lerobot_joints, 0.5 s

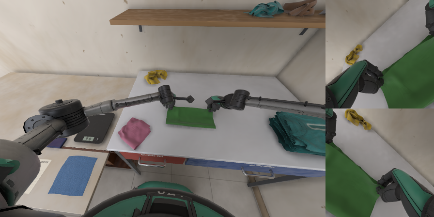R joints 92 57 -116 103 44 -41 67, 531 -223 863, 0 1 -100, 99 10 0, 0, tips 15 49 121, 22 56 126, 4 54 124, -12 51 122, -27 53 109. L joints 64 25 -80 92 29 -70 68, 532 4 862, -1 -1 -100, -100 9 1, 0, tips 17 -47 122, 23 -59 126, 4 -53 124, -13 -50 121, -28 -52 110. Torso joints 302. Base. Head 6 46. Camera 110 8 1354, 64 7 -76, 10 -99 -1
{"right_j1.pos": 92.3, "right_j2.pos": 56.6, "right_j3.pos": -115.6, "right_j4.pos": 103.3, "right_j5.pos": 44.4, "right_j6.pos": -41.4, "right_j7.pos": 66.9, "right_grip.pos": 0, "right_thumb_x.pos": 15.0, "right_thumb_y.pos": 49.2, "right_thumb_z.pos": 120.7, "right_index_x.pos": 22.0, "right_index_y.pos": 56.2, "right_index_z.pos": 125.6, "right_middle_x.pos": 3.9, "right_middle_y.pos": 54.2, "right_middle_z.pos": 123.6, "right_ring_x.pos": -12.5, "right_ring_y.pos": 51.0, "right_ring_z.pos": 121.5, "right_little_x.pos": -27.5, "right_little_y.pos": 52.8, "right_little_z.pos": 109.3, "left_j1.pos": 63.6, "left_j2.pos": 25.0, "left_j3.pos": -80.5, "left_j4.pos": 92.3, "left_j5.pos": 29.5, "left_j6.pos": -70.1, "left_j7.pos": 67.8, "left_grip.pos": 0, "left_thumb_x.pos": 17.4, "left_thumb_y.pos": -47.1, "left_thumb_z.pos": 121.8, "left_index_x.pos": 22.7, "left_index_y.pos": -59.1, "left_index_z.pos": 126.4, "left_middle_x.pos": 3.9, "left_middle_y.pos": -52.9, "left_middle_z.pos": 123.9, "left_ring_x.pos": -12.8, "left_ring_y.pos": -49.7, "left_ring_z.pos": 121.1, "left_little_x.pos": -28.0, "left_little_y.pos": -52.2, "left_little_z.pos": 109.5, "t1.pos": 301.9, "forward.pos": 0.0, "left.pos": 0.0, "turn_left.pos": 0.0, "pan.pos": 5.8, "tilt.pos": 45.8}

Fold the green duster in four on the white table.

{"right_j1.pos": 90.6, "right_j2.pos": 55.4, "right_j3.pos": -115.5, "right_j4.pos": 101.0, "right_j5.pos": 42.9, "right_j6.pos": -40.0, "right_j7.pos": 67.9, "right_grip.pos": 0, "right_thumb_x.pos": 18.5, "right_thumb_y.pos": 67.6, "right_thumb_z.pos": 110.2, "right_index_x.pos": 19.6, "right_index_y.pos": 39.2, "right_index_z.pos": 118.3, "right_middle_x.pos": 4.1, "right_middle_y.pos": 49.2, "right_middle_z.pos": 121.1, "right_ring_x.pos": -12.5, "right_ring_y.pos": 50.9, "right_ring_z.pos": 121.5, "right_little_x.pos": -27.5, "right_little_y.pos": 52.7, "right_little_z.pos": 109.4, "left_j1.pos": 62.9, "left_j2.pos": 23.9, "left_j3.pos": -80.8, "left_j4.pos": 89.7, "left_j5.pos": 28.4, "left_j6.pos": -68.5, "left_j7.pos": 67.8, "left_grip.pos": 0, "left_thumb_x.pos": 19.2, "left_thumb_y.pos": -68.6, "left_thumb_z.pos": 110.5, "left_index_x.pos": 19.9, "left_index_y.pos": -38.9, "left_index_z.pos": 118.2, "left_middle_x.pos": 4.5, "left_middle_y.pos": -46.9, "left_middle_z.pos": 120.9, "left_ring_x.pos": -12.8, "left_ring_y.pos": -50.5, "left_ring_z.pos": 121.1, "left_little_x.pos": -27.9, "left_little_y.pos": -53.1, "left_little_z.pos": 109.5, "t1.pos": 302.0, "forward.pos": -0.1, "left.pos": 0.2, "turn_left.pos": 0.0, "pan.pos": 5.8, "tilt.pos": 45.8}
